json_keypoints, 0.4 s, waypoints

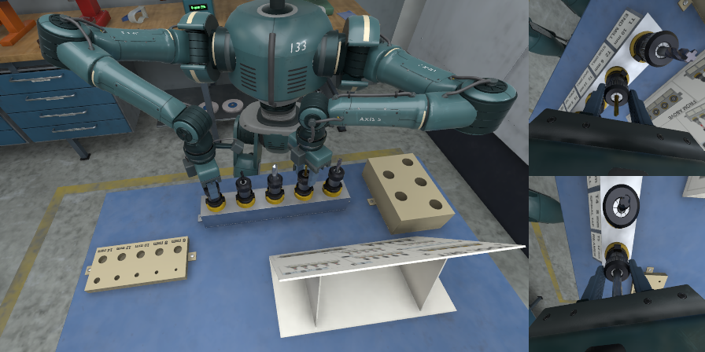R 372 -133 146, 1 -1 -100, 85 53 0, 41. L 302 112 147, 1 1 -100, 74 67 1, 41. Base. Camera 764 84 690, -63 -12 -77, -15 99 -3
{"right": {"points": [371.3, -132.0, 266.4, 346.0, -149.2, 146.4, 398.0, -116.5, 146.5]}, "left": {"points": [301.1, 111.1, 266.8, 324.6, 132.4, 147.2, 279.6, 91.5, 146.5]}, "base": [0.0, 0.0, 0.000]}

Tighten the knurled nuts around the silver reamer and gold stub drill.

{"right": {"points": [371.1, -132.8, 267.8, 338.9, -153.7, 147.8, 404.7, -113.5, 147.9]}, "left": {"points": [300.8, 110.3, 267.9, 331.0, 136.9, 148.4, 272.7, 85.6, 147.4]}}
